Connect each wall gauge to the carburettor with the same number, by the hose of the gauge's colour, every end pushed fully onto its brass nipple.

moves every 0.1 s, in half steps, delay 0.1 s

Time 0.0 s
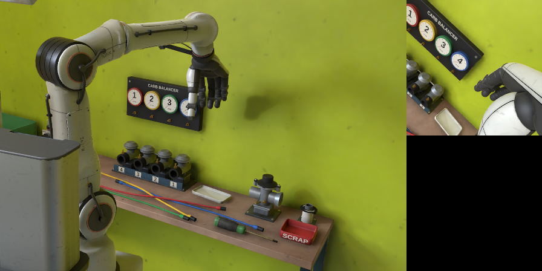C519 R503597602500600500526500596136t521485675i530648677m506649678r482650673l460647646e431549492

hold
Ri499500500m500497500
Ri497500500m500473498r500485502l500497502
Ri494500500m501438479r501441491l502469509
Ri493500499m502425446r502417458l509424494
Rm503448440r503433425l510416454
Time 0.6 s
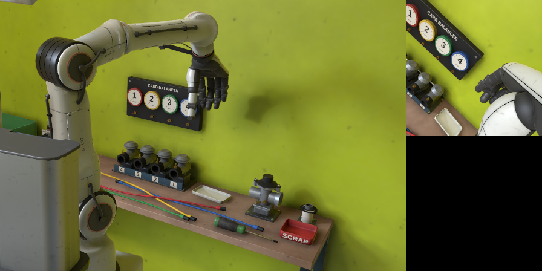C519 R503597602500600500526500596117t521484675i525648677m506597664r483604669l462623654e431549492

Rm502480460r502472437l506449436
Rr501496469l501488453
R500500500m500499491r501500493l500501483
Rr501500497l500502494
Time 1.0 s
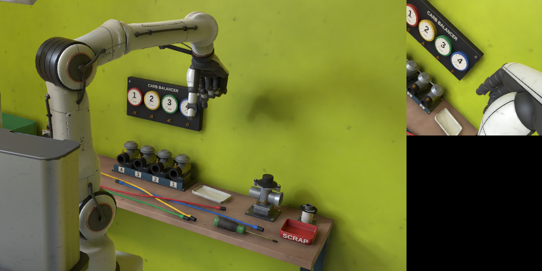C519 R503597602500600500526500596097t521484675i522643678m509562612r485557596l469554590e431549492

R500496500r500500498l501501496
R499486498l501500497e500488500
R499474498l501500498e500472500
R501460497e500460500
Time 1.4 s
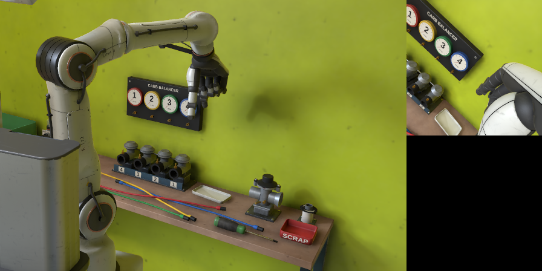C519 R503595602500600500526500596097t521484675i522643678m509562606r486557594l470555586e431546492

R502452499e500458500
R500446500e501458502
R500452500e501458502
R499458498e500458500
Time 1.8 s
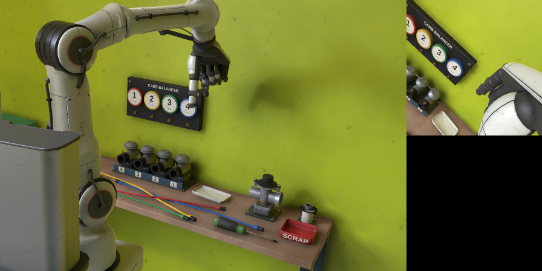C519 R503584602500600501526499596097t521484675i522643678m509562606r486557594l470555585e431537492

R499460498e500458500
R499458498e500458500
R502458499e500458500
R502458499e500458500
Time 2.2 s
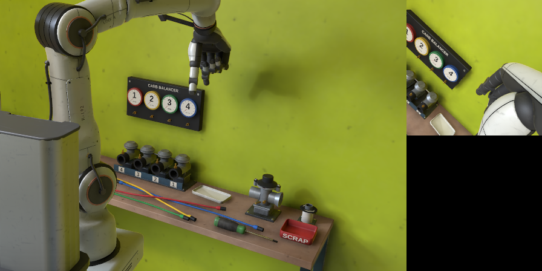C519 R503575602500600500526500596097t521484675i522643678m509562606r486557594l470555585e431528492

R500456500e500458500
R499458498e500458500
R499460498e500458500
R500458500e500458500
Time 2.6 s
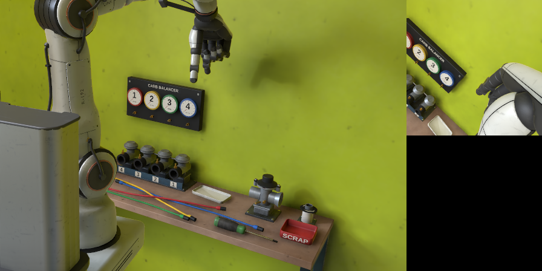C519 R503566602500600500526500596097t521484675i522643678m509562606r486557594l470555585e431519492

R500458500e500458500
R502464499e500460500
R501472497e499460498
R499484498e499476498
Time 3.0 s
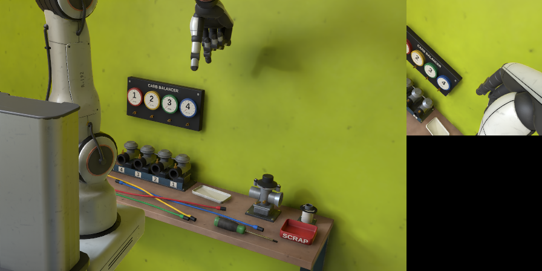C519 R503558602500600500526500596097t521484675i522643678m509562606r486557594l470555585e431510492

hold
hold
R500498500
hold
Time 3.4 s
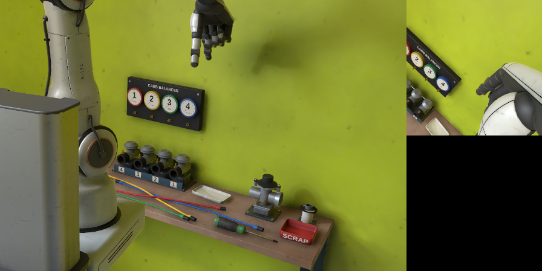C519 R503557602500600500526500596097t521484675i522643678m509562606r486557594l470555585e431509492

hold
B498503500
B494513500
B488526500
B482538500
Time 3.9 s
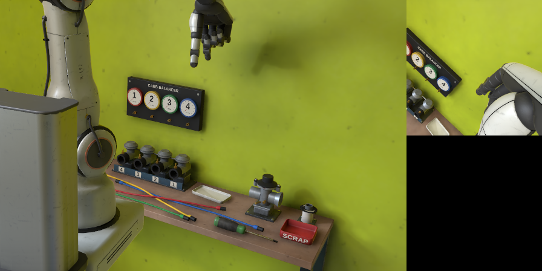C519 R500557601500600500526500596097t521484675i522643678m509562606r486557594l470555585e425509491

B477547500
B475553500
B475552500
B477549500
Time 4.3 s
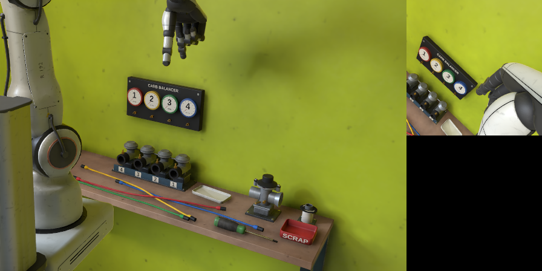C519 R476557597500600500526500596097t521484675i522643678m509562606r486557594l470555585e402509487

B480542500
B484533500
B491520500
hold
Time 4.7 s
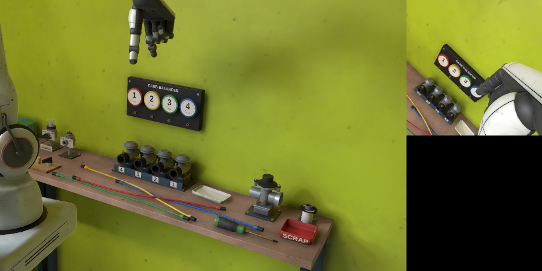C519 R458557594501600500526499596097t521484675i522643678m509562606r486557594l470555585e388509484

hold
hold
hold
hold
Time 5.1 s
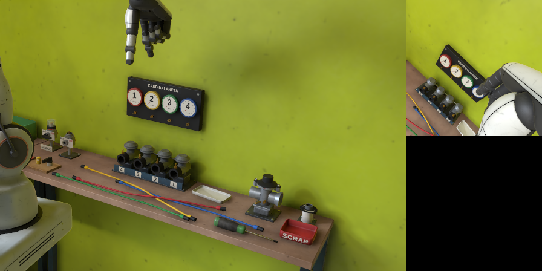C519 R458557594500600500526500596097t521484675i522643678m509562606r486557594l470555585e386509484

hold
hold
R502510508t500501500i500501500
R507522519499502503500t500506501i500495500
